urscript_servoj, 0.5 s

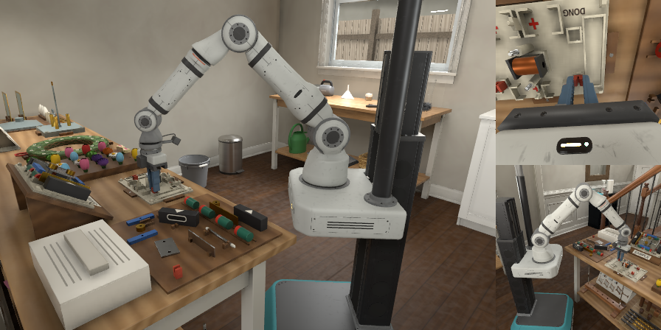R joints -5 39 98 0 43 -41, 617 50 28, 0 1 -100, -71 70 0, 15. Torso joints 406. Base. Camera 257 1040 459, 5 -94 -33, -100 -6 0
servoj([-0.0872, 0.6752, 1.7172, 0.0082, 0.7480, -0.7144])
rq_move(221)
set_torso([0.406])
set_base([0.000, 0.000, 0.0000])

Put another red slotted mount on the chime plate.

servoj([-0.0878, 0.6716, 1.7170, 0.0081, 0.7520, -0.7136])
rq_move(186)
set_base([0.000, 0.000, -0.0001])
